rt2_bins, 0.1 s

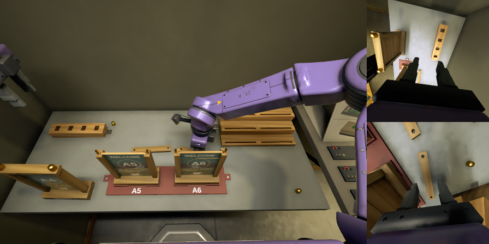R 433 -63 58, 0 0 -100, 97 -26 0, 48. L 472 429 302, 0 0 -100, 100 0 0, 46. Head -1 54. Camera 123 -1 655, 58 -1 -81, -2 -100 0

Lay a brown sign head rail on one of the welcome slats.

0 128 128 128 128 128 128 125 128 128 128 128 128 128 131 128 128
